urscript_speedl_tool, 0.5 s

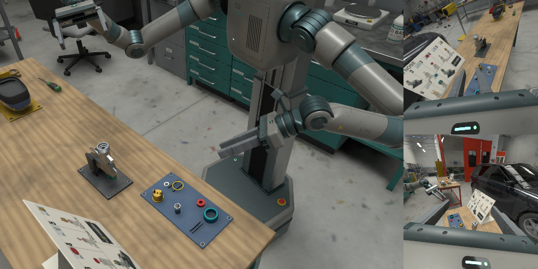R -364 425 945, 38 20 -91, -92 15 -35, 128. L 67 611 638, -85 52 3, 17 22 96, 31. Base. Camera 889, 0 66 75, 100 -1 0

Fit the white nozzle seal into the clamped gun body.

speedl(in_tool([0.000, -0.001, 0.000, 0.00, 0.00, 0.00]), a=5) # right
rq_move(0) # right
speedl(in_tool([-0.018, 0.040, 0.106, -0.07, -0.17, -0.04]), a=5) # left
rq_move(193) # left
set_base([0.000, 0.000, 0.000])
